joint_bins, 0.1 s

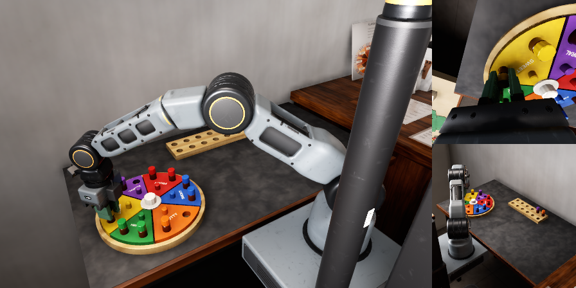R joints -54 49 69 0 62 13, 402 462 63, 0 0 -100, 65 -76 0, 19. Torso joints 480. Base. Camera -251 493 621, 74 -41 -53, -50 -87 -3

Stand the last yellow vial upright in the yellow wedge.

128 128 128 128 128 128 80 128 128 128 128
